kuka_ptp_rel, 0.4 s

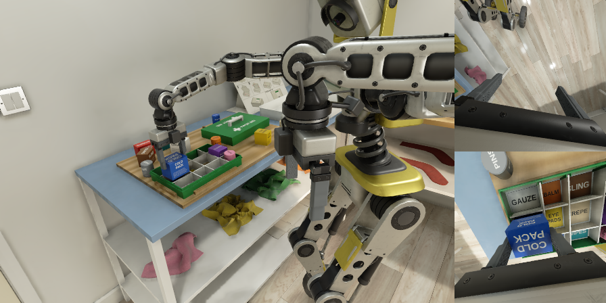R joints 93 11 -106 50 -78 80 87, 582 -103 106, 0 0 -100, -76 -65 0, 72. L joints 3 108 11 126 113 -90 37, 305 343 247, 0 0 -100, 0 100 0, 110. Torso joints 416. Base. Camera 447 716 519, -5 -90 -44, -99 10 -9

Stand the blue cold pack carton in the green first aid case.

R: PTP_REL {A1 -3.06, A2 -0.97, A3 -0.71, A4 -1.90, A5 -1.03, A6 -2.60, A7 -0.66}
R: GRIP(69.2)
L: PTP_REL {A1 0.08, A2 -0.06, A3 -0.06, A4 0.02, A5 -0.03, A6 -0.04, A7 0.00}
